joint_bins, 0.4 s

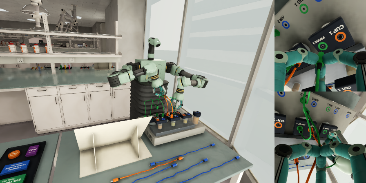R joints 84 40 -69 131 -117 98 160, 387 -69 283, 7 41 -91, 15 89 42, 0, tips 0 -7 133, 7 3 133, -5 5 133. L joints 75 26 -79 111 -135 111 133, 437 45 162, -1 -14 -99, 8 99 -14, 8, tips 0 13 132, 12 -6 131, -9 -5 132. Torso joints 416. Base. Camera 1248 -634 658, -87 36 -33, 37 93 4

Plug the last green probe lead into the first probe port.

128 128 128 128 128 128 128 27 128 128 128 128 128 128 128 128 128 126 128 127 126 126 126 127 0 128 128 128 128 128 128 128 128 128 128 128 128 128
